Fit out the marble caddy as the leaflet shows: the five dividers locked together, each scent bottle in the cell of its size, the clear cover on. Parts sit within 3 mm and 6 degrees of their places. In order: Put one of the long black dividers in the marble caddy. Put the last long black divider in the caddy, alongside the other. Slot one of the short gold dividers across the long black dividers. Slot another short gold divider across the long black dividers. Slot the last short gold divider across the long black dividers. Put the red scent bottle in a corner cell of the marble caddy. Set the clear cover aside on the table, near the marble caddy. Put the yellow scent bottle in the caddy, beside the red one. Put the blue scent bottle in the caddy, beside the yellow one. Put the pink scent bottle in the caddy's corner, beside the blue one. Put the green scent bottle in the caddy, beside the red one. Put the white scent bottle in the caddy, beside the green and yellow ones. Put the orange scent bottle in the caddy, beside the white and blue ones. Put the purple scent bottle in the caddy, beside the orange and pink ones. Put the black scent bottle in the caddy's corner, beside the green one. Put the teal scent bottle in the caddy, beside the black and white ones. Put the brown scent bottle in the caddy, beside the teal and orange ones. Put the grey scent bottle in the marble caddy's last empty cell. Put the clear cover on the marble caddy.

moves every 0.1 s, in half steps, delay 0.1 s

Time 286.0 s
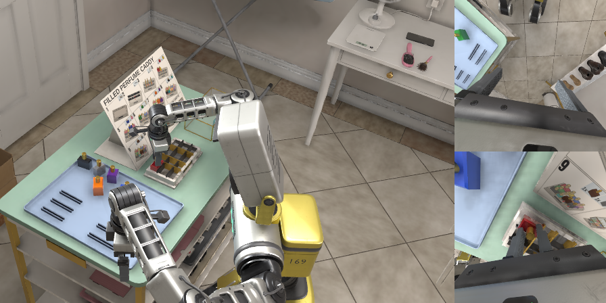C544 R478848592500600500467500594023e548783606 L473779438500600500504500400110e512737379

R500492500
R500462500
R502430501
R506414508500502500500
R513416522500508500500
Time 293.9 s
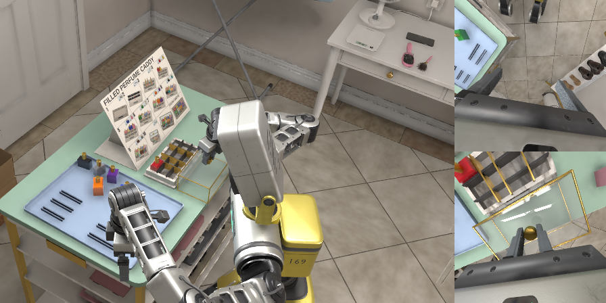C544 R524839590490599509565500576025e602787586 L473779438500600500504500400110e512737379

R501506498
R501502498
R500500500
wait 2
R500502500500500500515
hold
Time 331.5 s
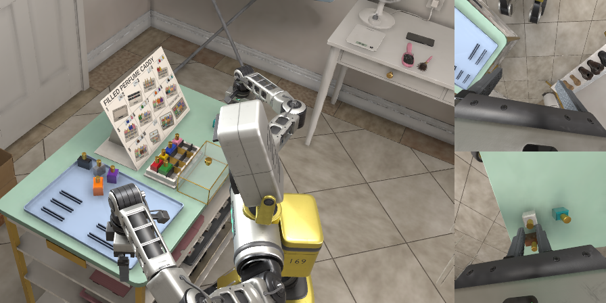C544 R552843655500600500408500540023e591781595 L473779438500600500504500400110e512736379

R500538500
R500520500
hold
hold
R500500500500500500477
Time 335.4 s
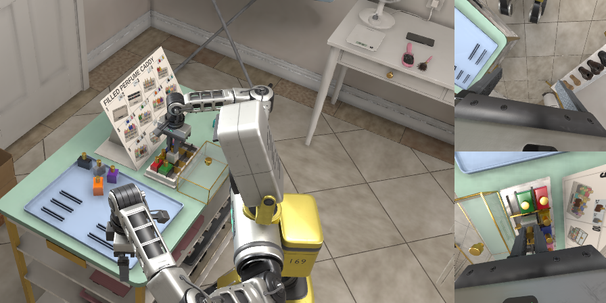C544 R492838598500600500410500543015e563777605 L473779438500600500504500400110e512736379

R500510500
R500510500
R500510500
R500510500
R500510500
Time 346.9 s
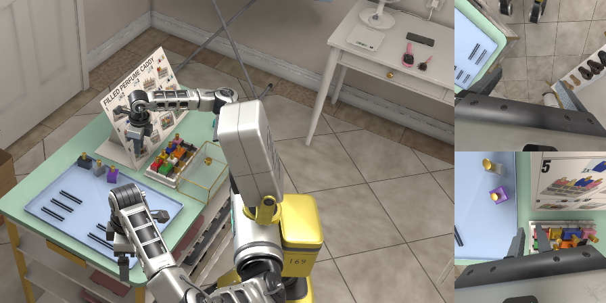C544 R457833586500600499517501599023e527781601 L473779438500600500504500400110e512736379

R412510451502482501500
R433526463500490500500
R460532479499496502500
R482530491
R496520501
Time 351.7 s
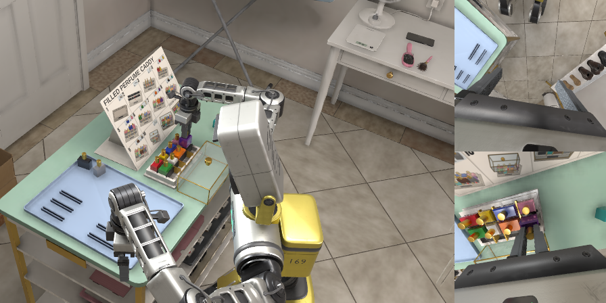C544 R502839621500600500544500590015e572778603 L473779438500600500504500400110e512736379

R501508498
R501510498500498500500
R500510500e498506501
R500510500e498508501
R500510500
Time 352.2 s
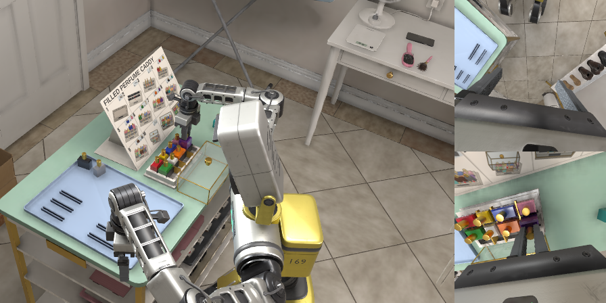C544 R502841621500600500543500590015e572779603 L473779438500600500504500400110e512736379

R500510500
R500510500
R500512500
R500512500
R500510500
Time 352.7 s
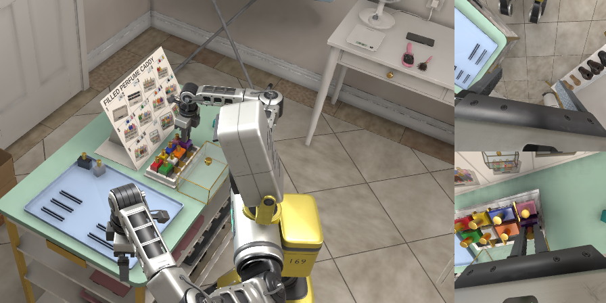C544 R503844621500600500543500590015e572779603 L473779438500600500504500400110e512736379

R500510500
R500510500
R500510500
R500510500
R500508500
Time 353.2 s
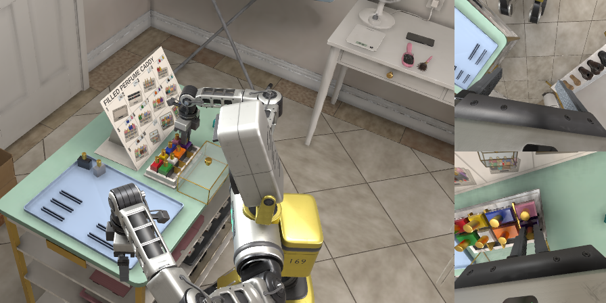C544 R503847621500600500543500590015e571779603 L473779438500600500504500400110e512736379

hold
hold
R500504500500500500510
R500504500500500500508
hold
hold
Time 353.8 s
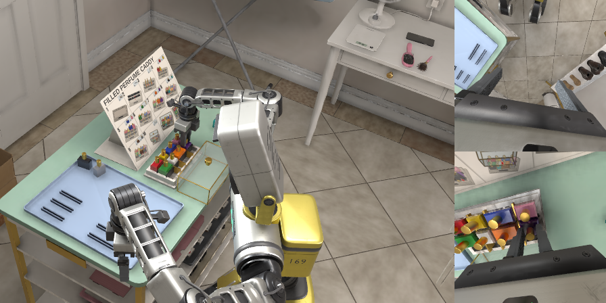C544 R502848621500600500543500590023e571779603 L473779438500600500504500400110e512736379

R500492500
R501462498
R496436491
R485434473
R469448452e486504505
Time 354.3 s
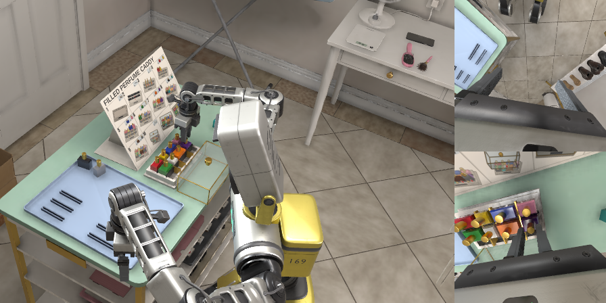C544 R502840620500600500543500590023e572778603 L473779438500600500504500400110e512736379

R454472425501500502500e471508509
R441490405503498505500e458506509
R437498396502496507500
R431500394504496509500
R423500401504498509500
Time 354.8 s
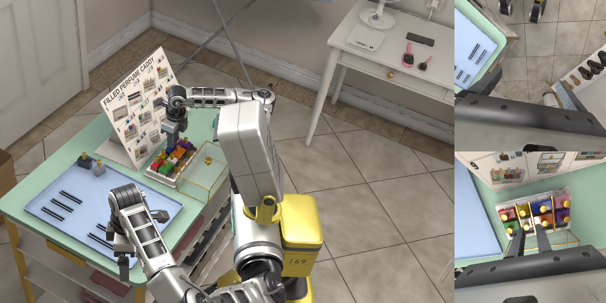C544 R489833599496600502542500591023e563779605 L473779438500600500504500400110e512736379

R414500411504498509500
R398502431503496511500
R386500455503496511500
R379500482503496511500
R374500505503496511500
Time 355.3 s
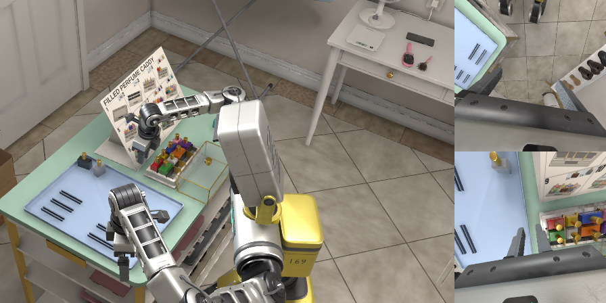C544 R464833578487599506539500592023e537780604 L473779438500600500504500400110e512736379

R377500527505496512500e417498471
R379498542505496512500
R379496550503496511500
R385502550504498509500
R401514544504498507500
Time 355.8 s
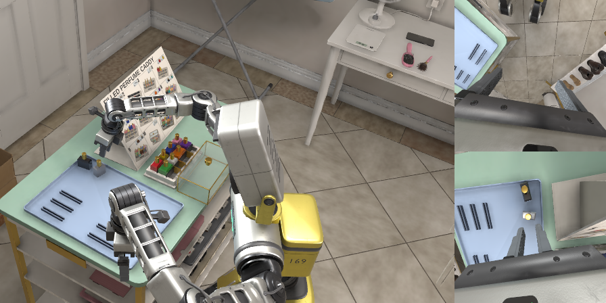C544 R427833585477597508536500593023e508781592 L473779438500600500504500400110e512736379

R424524535
R458528524
R484526512
R496514507
hold
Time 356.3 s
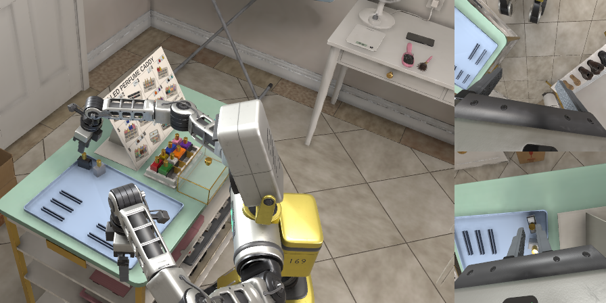C544 R413839591475596509535500594023e499784584 L473779438500600500504500400110e512736379

hold
R501500502
hold
hold
R501500502
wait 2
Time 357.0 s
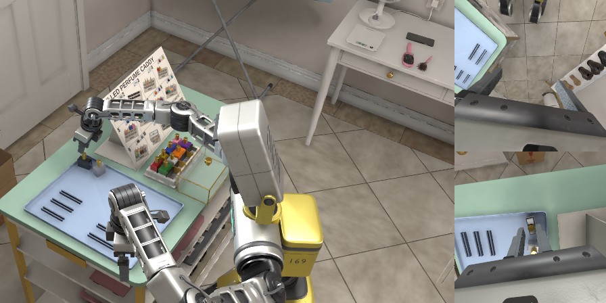C544 R413839592474596510535500594023e499784584 L473779438500600500504500400110e512736379

R500504500
R499524502500498500500
R499544502500496500500
R499546502500496500500
R500536500
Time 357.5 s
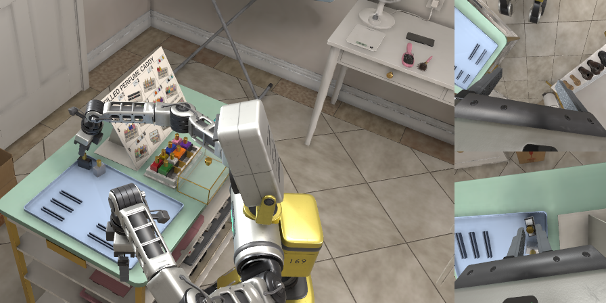C544 R413844592474596509533500594023e499786583 L473779438500600500504500400110e512736379

R500520500
hold
hold
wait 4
R499500498
hold
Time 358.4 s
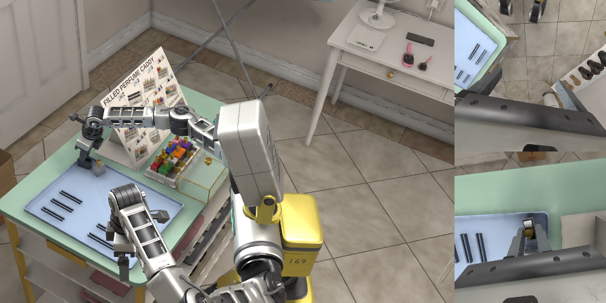C544 R413849592474596509533500595023e499788583 L473779438500600500504500400110e512736379

hold
hold
R500498500500500500477
hold
hold
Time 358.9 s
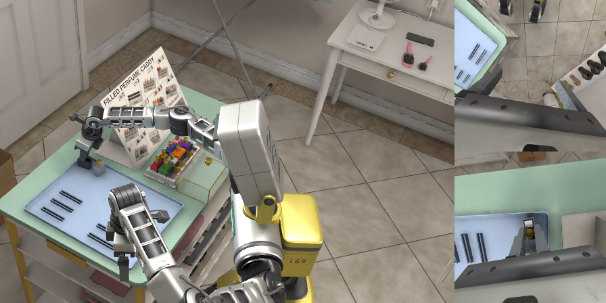C544 R413849592474596509533500595015e498788583 L473779438500600500504500400110e512736379

hold
R500486500
R500462500
R500432500
R502406499500498500500
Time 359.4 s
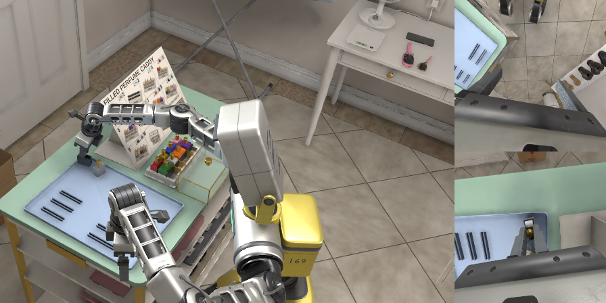C544 R413841592474596509533500595015e499785584 L473779438500600500504500400110e512736379

R514402495500492500500
R531420486500484500500
R553450473498468499500
R579476459498450499500
R602492453501436498500
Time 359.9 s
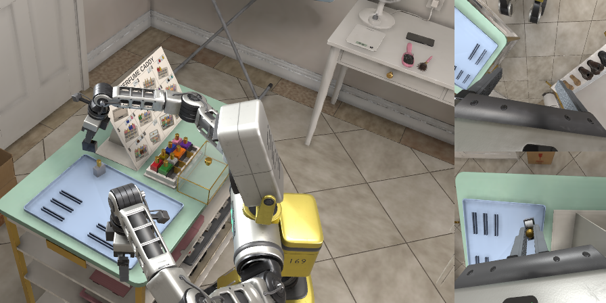C544 R421823587472596504514500599015e506779590 L473779438500600500504500400110e512736379

R613500450501430498500
R618502455499426498500
R623502467497426497500
R625502482499426498500
R627502497499424498500
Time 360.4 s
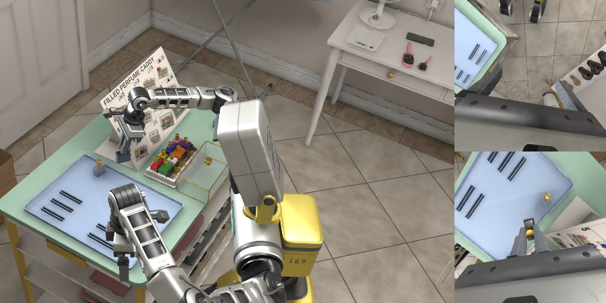C544 R456823577477596486444499583015e538779604 L473779438500600500504500400110e512736379

R625502511499428498500e607498512
R624500523498434499500e607504502
R614506529498450499500e601506494 Le499504502
R600516527499472498500e592504490
R573536520499488498500e572500488
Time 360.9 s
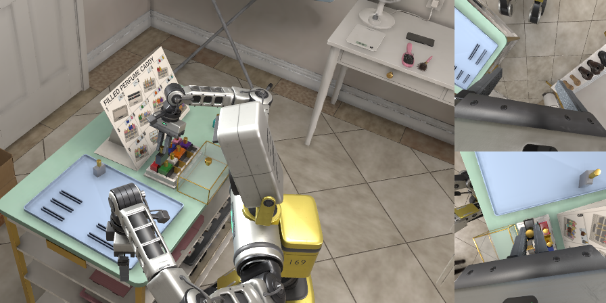C544 R486824581487596476412499547015e561780605 L473779438500600500504500400110e512737379

R542560511e544498491
R519564507500498500500e522498496
R507548504e507498498
R502528501
hold
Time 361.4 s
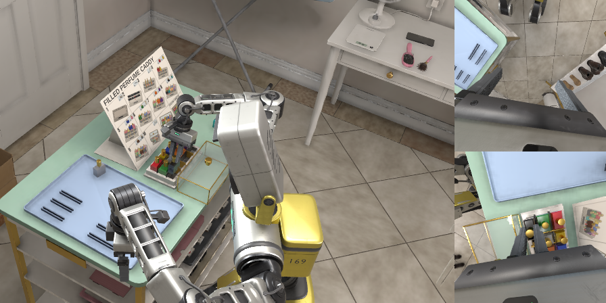C544 R494837584488596475410500543015e572779603 L473779438500600500504500400110e512736379

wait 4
R500500500
R499502502
R499506502
R500510500
R500510500
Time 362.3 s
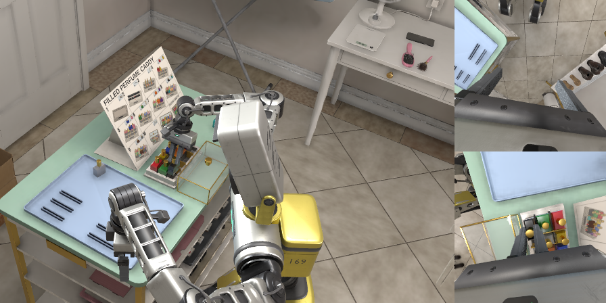C544 R494838584488596475410500544015e572779603 L473779438500600500504500400110e512736379

R500510500
R500512500
R500512500
R500510500
R500510500
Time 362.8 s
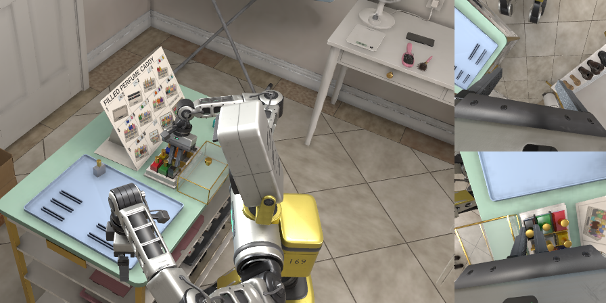C544 R494842584488596475410500544015e572779603 L473779438500600500504500400110e512736379

R500510500
R500512500
R501512498
R501510498
R500510500
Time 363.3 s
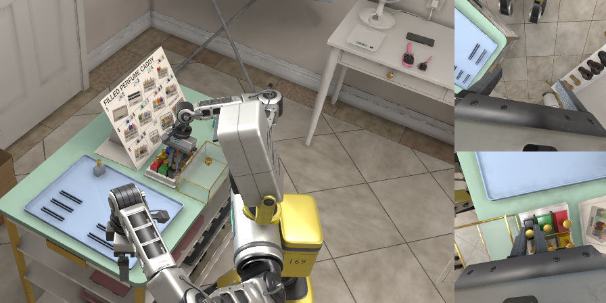C544 R494845584488596475410500544015e571779603 L473779438500600500504500400110e512736379

R499510502
R500508500
hold
hold
R500502500500500500510
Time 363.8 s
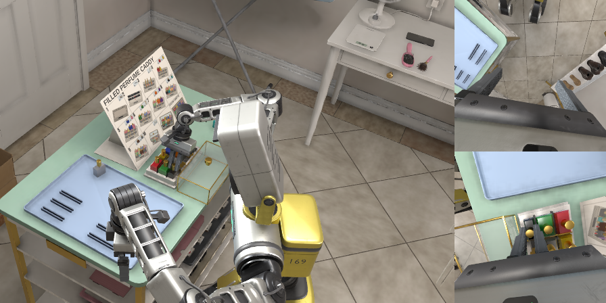C544 R494847584488596476410500544015e571779603 L473779438500600500504500400110e512736379

R500502500500500500508
hold
hold
R500492500
R502464501e507506498
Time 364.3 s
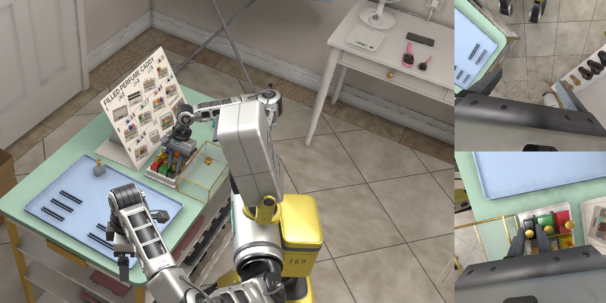C544 R494847584488596476410500544023e571779603 L473779438500600500504500400110e512736379

R504440507e512508493
R512436524500502500500
R523446546501508498500
R534468573503524497500
R542490596505542495500e546500483
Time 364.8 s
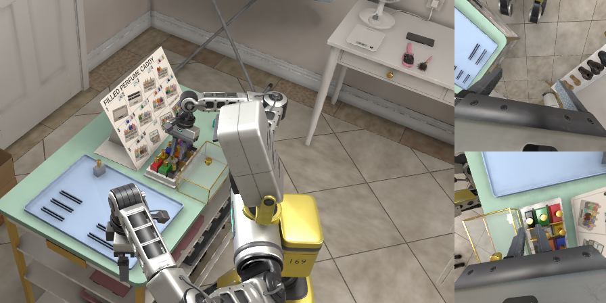C544 R497834589487596476411500546023e576779602 L473779438500600500504500400110e512736379

R548500606508558494500e542500482
R550502607509570490500e533492484
R552500605509574488500e524488488
R552500605508574488500e512488493
R552500607505574489500e502490499
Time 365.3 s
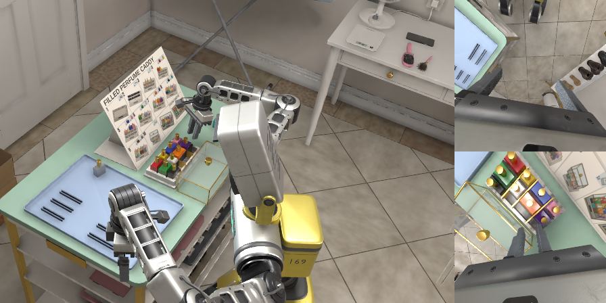C544 R510832617485598491449501586023e586778597 L473779438500600500504500400110e512737379

R552502605503572488500e493494504
R553502603504572486500
R553502601502572486500
R551502601499566487500
R549506596499556489500
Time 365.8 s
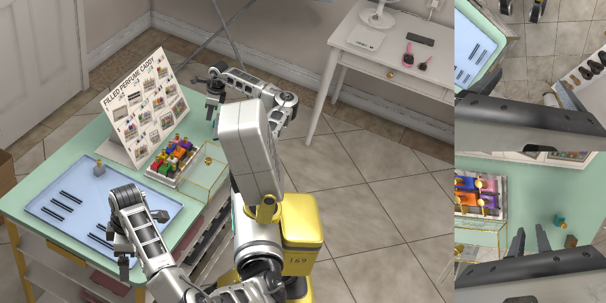C544 R525832646495600500517501599023e582775599 L473779438500600500504500400110e512736379

R538524574500536494500e456514517
R524538550501518496500
R511536528
R504526509
R499514502
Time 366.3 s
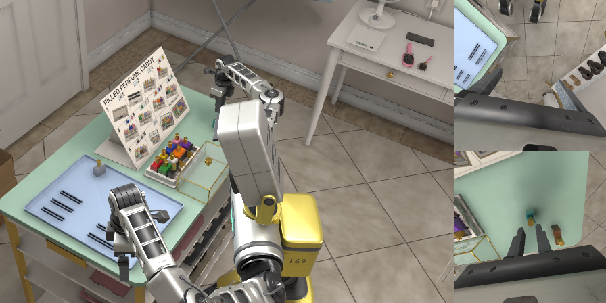C544 R534839664500600500546500589023e572777603 L473779438500600500504500400110e512736379

hold
hold
R500500500
R500506500
R498526499
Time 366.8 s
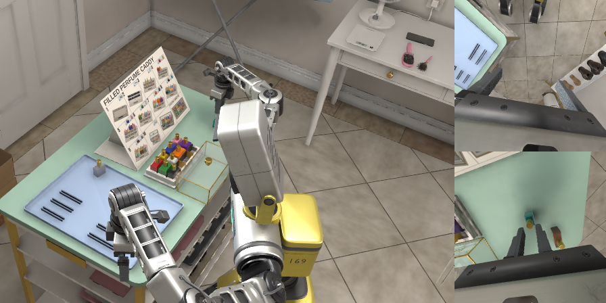C544 R534841664500600500545500589023e572778603 L473779438500600500504500400110e512736379

R496544499
R498546499
R500536500
R500520500
hold
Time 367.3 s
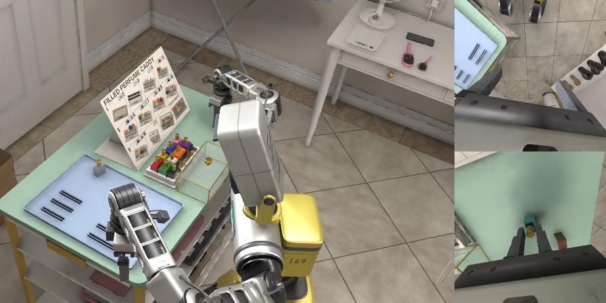C544 R534850664500600500545500589023e570779603 L473779438500600500504500400110e512736379

R500500500
hold
R502500501500500500477
hold
R500500500
hold
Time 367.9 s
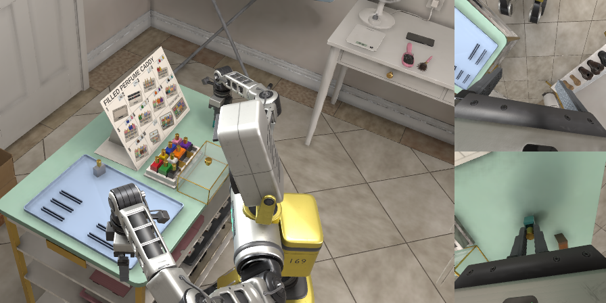C544 R534851664500600500545500589015e570779603 L473779438500600500504500400110e512736379

R500494500
R500474500
R500446500
R500418500e511488497
R499402496498498499500
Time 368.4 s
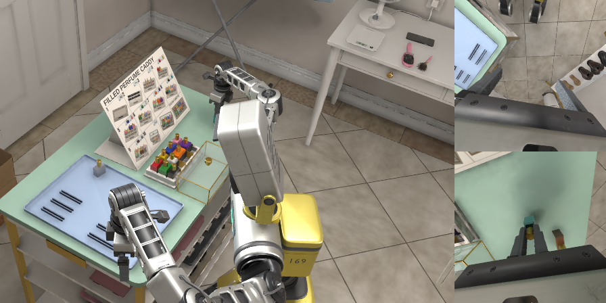C544 R534843664500600501545499589015e571778603 L473779438500600500504500400110e512736379

R492410483498488499500
R484430467500474500500
R471458440500456500500
R460480419498438499500e535498487
R451494404498426499500e533504486
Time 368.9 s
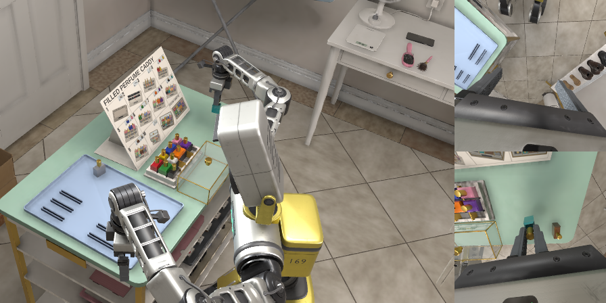C544 R527824652500600501514499599015e578773600 L473779438500600500504500400110e512736379

R448500395498418499500e523500490
R446500392498416499500e514500493
R446500392498414501500e504504499
R446502392498414501500e493510504
R446502392498416499500
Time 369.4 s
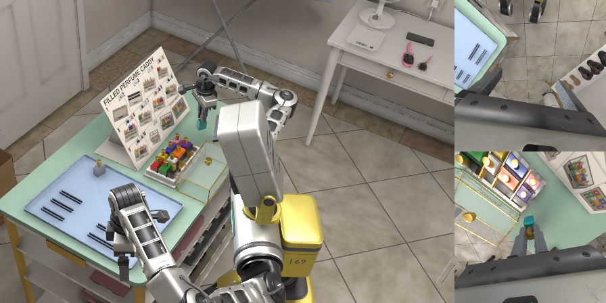C544 R515823626500600501446499584015e582774599 L473778438500600500504500400110e512736379

R446502392498424499500
R448504395498438499500
R454514409498462499500
R465528430498482499500
R479550457
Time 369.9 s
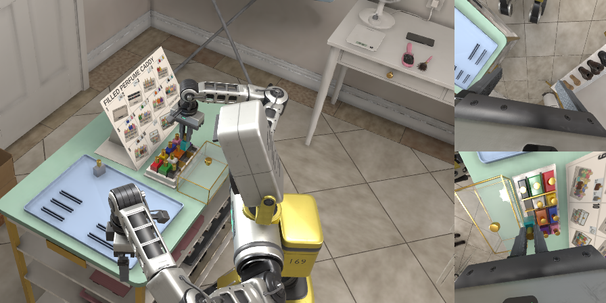C544 R501827597501600501410500543015e572775603 L473779438500600500504500400110e512736379

R489564478e491504504
R496554491e493506502
R499534498499500502500
R500514500
R502504501
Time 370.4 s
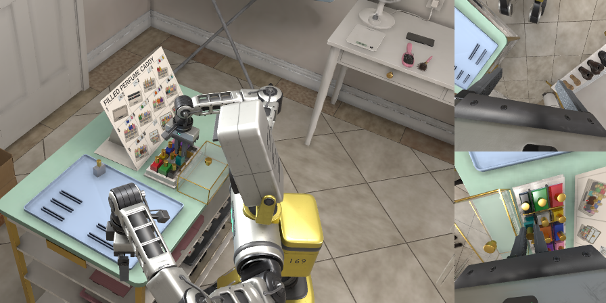C544 R499838594500600500410500543015e570775603 L473779438500600500504500400110e512736379

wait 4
R498502499
R496506499
R498510499
R500510500
R500510500
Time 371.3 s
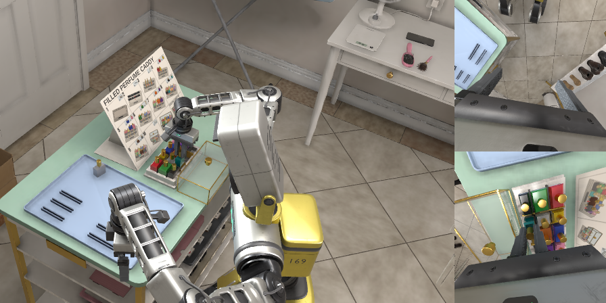C544 R499840594500600500410500543015e570775603 L473779438500600500504500400110e512736379

R500510500
R500512500
R500512500
R500510500
R500510500
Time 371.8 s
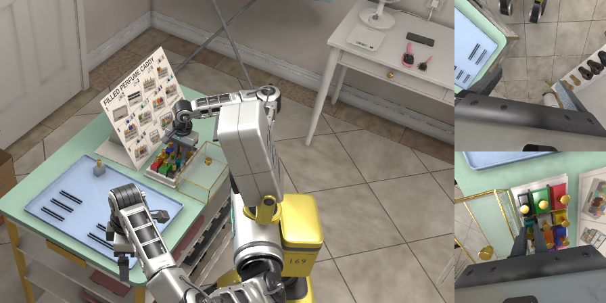C544 R499843594500600500410500543015e569775603 L473779438500600500504500400110e512736379

R500512500
R500512500
R500510500
R500510500
R500510500
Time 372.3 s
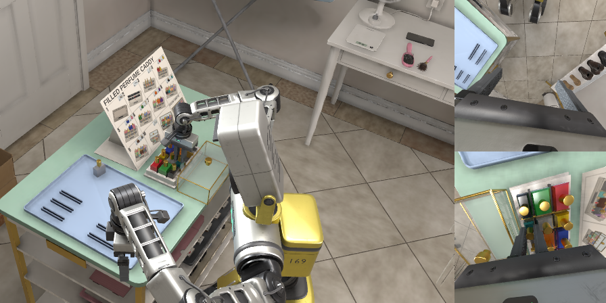C544 R499846594500600500410500543015e569775604 L473779438500600500504500400110e512736379

R500510500
hold
hold
R500502500500500500510
R500502500500500500508
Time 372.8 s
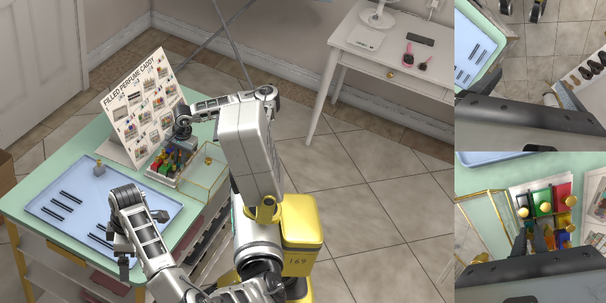C544 R499847594500600500410500543015e568775604 L473779438500600500504500400110e512736379

R500500500
R500476500
R501444502
R514432516500502500500e527502493
R528440534500504500500e536504489
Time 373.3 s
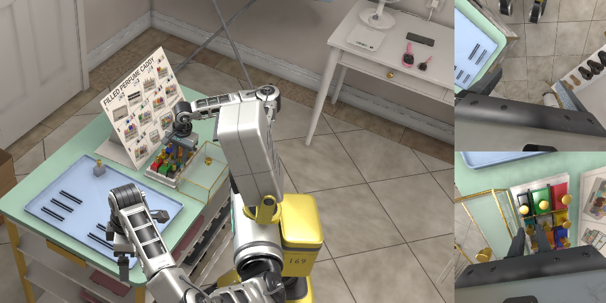C544 R499840595500600500410500543023e572775603 L473779438500600500504500400110e512736379

R546462558500516500500
R565484582500532500500
R576496595500550500500
R578500596500564500500e548492476
R577500598501570498500e536500481
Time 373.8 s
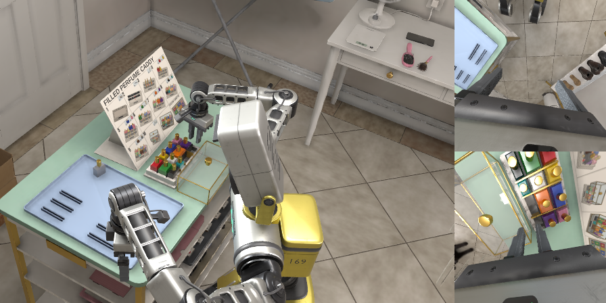C544 R513833612500600500422500563023e584773598 L473779438500600500504500400110e512736379

R579500598501570498500e529500483
R579500598500570500500e520500489
R579500598500570500500
R579502598502570501500
R579500598502570499500
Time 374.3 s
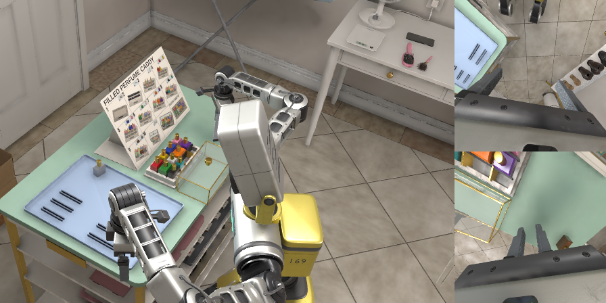C544 R535833639500600499478501598023e591773594 L473779438500600500504500400110e512736379

R577500598501566498500e475506514
R573502596501560498500e464516519
R562514583502544499500e459518522
R549530563502524499500
R529536539
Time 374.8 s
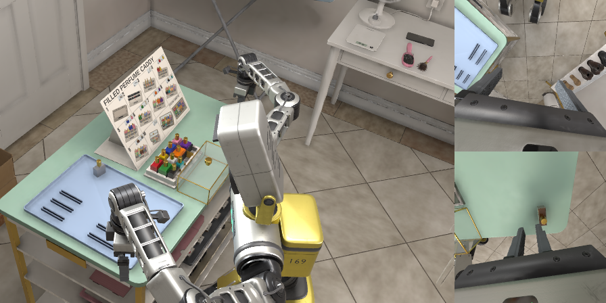C544 R556834664500600499535501594023e584775598 L473779438500600500504500400110e512736379

R509532519502502501500
R500520506
R499508502
R498502499501498498500
hold
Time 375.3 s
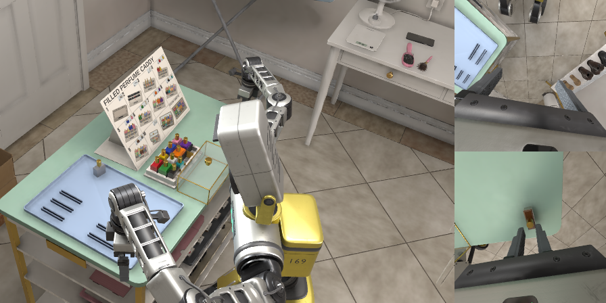C544 R560841670499600500539500592023e579778600 L473779438500600500504500400110e512736379

hold
R499516502
R499540502
R498548501
R498542501
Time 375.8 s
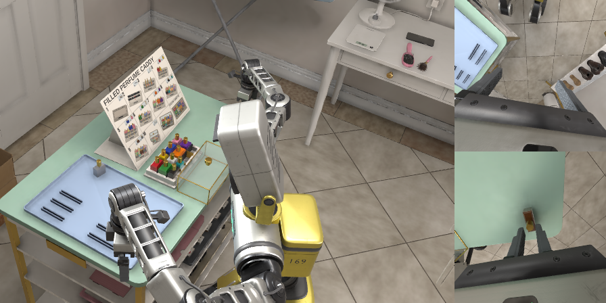C544 R560845670500600500539500592023e578780601 L473779438500600500504500400110e512736379

R500526500
R500510500
hold
hold
R500500500500500500477
hold
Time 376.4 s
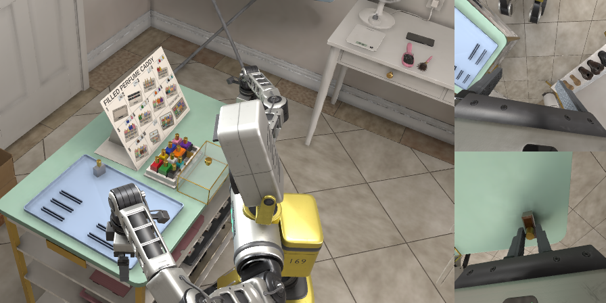C544 R559851670500600500539500592023e577783601 L473779438500600500504500400110e512736379

hold
hold
R500492500
R500468500
R500440500
